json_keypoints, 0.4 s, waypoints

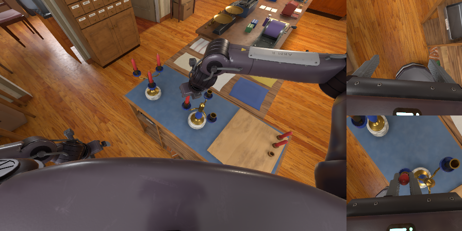R 511 -36 1054, 37 16 -92, 40 -92 0, 19. L 233 394 923, 25 18 -95, 57 -82 0, 110. Base. Camera 120 7 1537, 48 4 -88, 8 -100 0
{"right": {"points": [466.9, -55.0, 1164.1, 503.2, -17.9, 1054.1, 518.8, -54.0, 1054.1]}, "left": {"points": [203.1, 372.0, 1037.2, 270.5, 340.6, 922.8, 195.8, 446.9, 923.4]}, "base": [0.0, 0.0, 0.000]}

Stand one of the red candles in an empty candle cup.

{"right": {"points": [467.0, -55.2, 1154.0, 504.1, -19.9, 1044.1, 518.1, -52.4, 1044.1]}, "left": {"points": [203.5, 372.7, 1037.3, 270.0, 340.3, 922.7, 196.3, 447.4, 923.4]}, "base": [0.0, 0.0, 0.001]}
